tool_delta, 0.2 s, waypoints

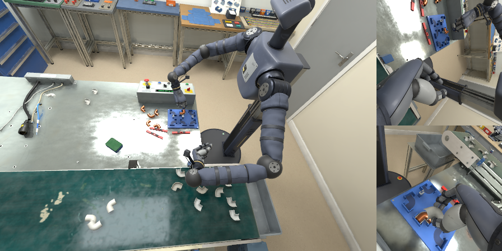R 73 898 781, 14 99 5, 45 -2 -90, 21, tips 15 28 125, 24 63 125, 7 63 125, -10 41 64, -21 39 58. L 198 715 366, 76 2 65, 46 -73 -51, 5, tips 15 -33 124, 15 -61 126, 7 -44 74, -10 -40 66, -21 -39 59. Base. Camera 1011, 11 83 55, 99 -13 0

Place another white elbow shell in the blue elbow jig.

R502505525503490474498t500501500i500500500m500499500r500500499l500500500 L466521474519478506499t500500500i500500500r500500500l500500500 B500500500
